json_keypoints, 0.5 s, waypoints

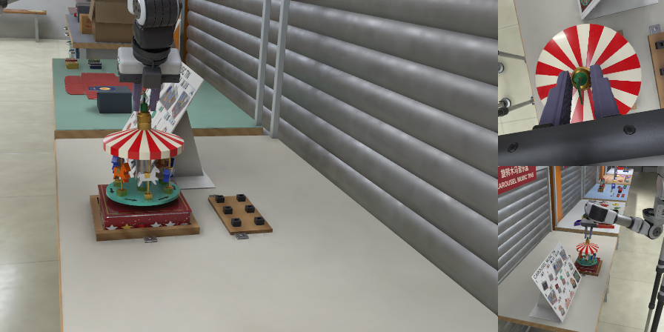R 642 -65 244, -1 49 -87, 100 2 0, 21. Base. Camera 485 -1218 509, 30 90 -31, 95 -29 7
{"arm": {"points": [643.4, -124.4, 348.1, 622.0, -65.5, 243.7, 662.9, -64.7, 243.8]}, "base": [0.0, 0.0, 0.000]}

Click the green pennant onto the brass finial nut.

{"arm": {"points": [643.2, -137.6, 367.8, 621.9, -78.6, 263.5, 662.8, -77.8, 263.6]}}
